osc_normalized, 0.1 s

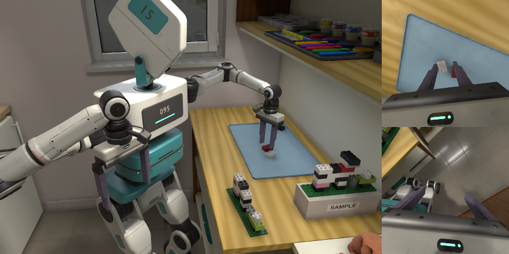R 278 -290 262, 0 0 -100, 0 -100 0, 128. L 333 486 78, 0 -1 -100, -96 27 0, 50. Base. Camera 822 -655 775, -58 68 -45, 77 64 -2

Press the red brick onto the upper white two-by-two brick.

[0.000, 0.000, 0.000, 0.000, 0.000, 0.000, -1.00, -0.033, 0.134, -0.035, -0.002, -0.001, -0.097, 0.22, 0.000, 0.000, 0.000]
